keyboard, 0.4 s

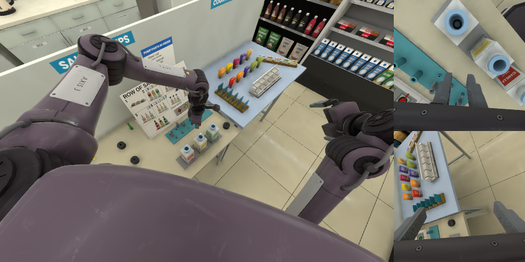R 411 389 260, 20 77 61, 44 49 -75, 110. L 3 643 412, 0 100 0, -15 0 -99, 23. Base. Camera 1581, 0 87 50, 100 0 0

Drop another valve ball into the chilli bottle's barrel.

R> a1 L> a87 f38 s1 q14
